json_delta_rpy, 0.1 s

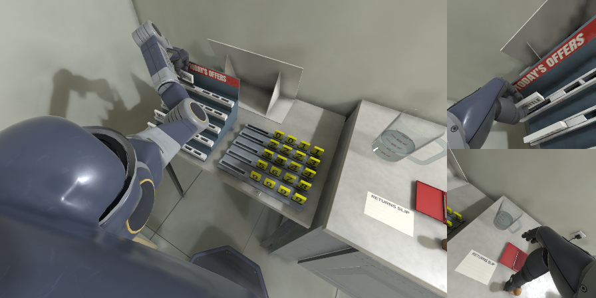R 516 -338 1119, 0 0 -100, 100 0 0, 96, tips 15 -12 123, 21 106 124, 4 106 125, -13 107 122, -28 104 102. L 605 561 989, 5 9 -99, -100 -7 -5, 0, tips 16 -38 124, 17 -58 125, 7 -45 63, -10 -43 56, -22 -42 51. Base. Head 32 56. Camera 95 38 1470, 48 30 -83, 53 -85 0

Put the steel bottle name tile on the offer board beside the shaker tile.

{"left": {"position": {"x": -0.5, "y": -0.2, "z": -2.9}, "grip": 0.01}}
